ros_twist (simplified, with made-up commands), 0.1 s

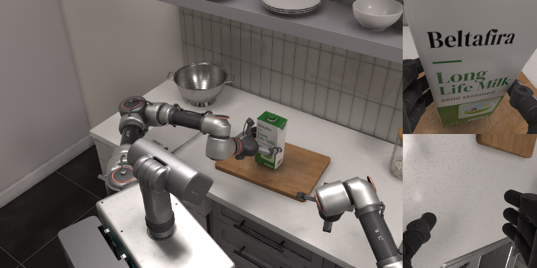R 569 -57 126, 49 37 -79, 63 47 62, 82, tips 0 -51 145, 23 48 147, 0 49 147, -23 49 147. L 614 292 133, 92 5 -39, 6 -100 0, 85, tips 0 53 145, 23 -51 147, 0 -50 147, -23 -48 147. Base. Camera -225 -668 1149, 41 68 -61, 84 -55 -5

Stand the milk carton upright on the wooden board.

right_twist: {linear: {x: 0.000, y: 0.000, z: 0.000}, angular: {x: 0.00, y: 0.00, z: 0.00}}
right_gripper: {position: 0.082}
right_thumb: {thumb_x: 0.000, thumb_y: 0.000, thumb_z: 0.000}
right_index: {index_x: 0.000, index_y: 0.000, index_z: 0.000}
right_middle: {middle_x: 0.000, middle_y: 0.000, middle_z: 0.000}
right_ring: {ring_x: 0.000, ring_y: 0.000, ring_z: 0.000}
left_twist: {linear: {x: 0.000, y: -0.002, z: -0.028}, angular: {x: 0.00, y: 0.00, z: 0.00}}
left_gripper: {position: 0.070}
left_thumb: {thumb_x: 0.000, thumb_y: 0.000, thumb_z: 0.000}
left_index: {index_x: 0.000, index_y: 0.000, index_z: 0.000}
left_middle: {middle_x: 0.000, middle_y: 0.000, middle_z: 0.000}
left_ring: {ring_x: 0.000, ring_y: 0.000, ring_z: 0.000}
cmd_vel: {linear: {x: 0.000, y: 0.000}, angular: {z: 0.00}}
